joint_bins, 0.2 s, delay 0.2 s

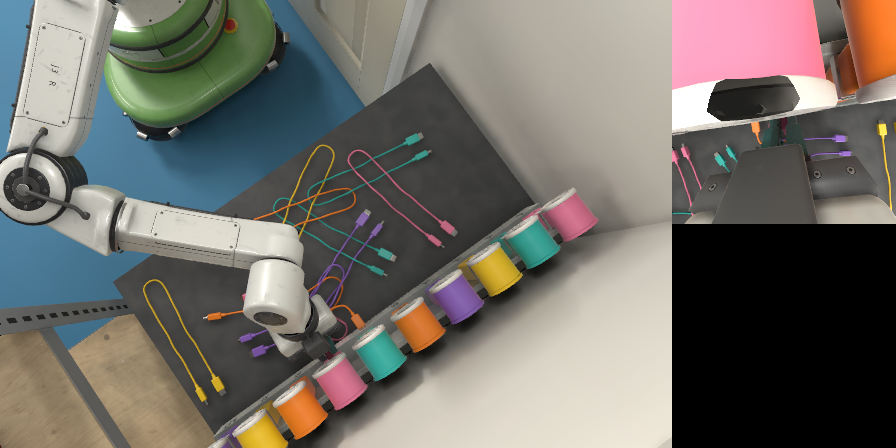R joints 59 78 -101 103 51 -62 53, 958 -127 138, 51 -1 -86, 0 -100 0, 11. Torso joints 440. Base. Camera 876 -49 1124, -8 6 -100, 58 81 0

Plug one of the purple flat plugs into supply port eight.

128 128 128 129 127 127 129 85 128 128 128 128
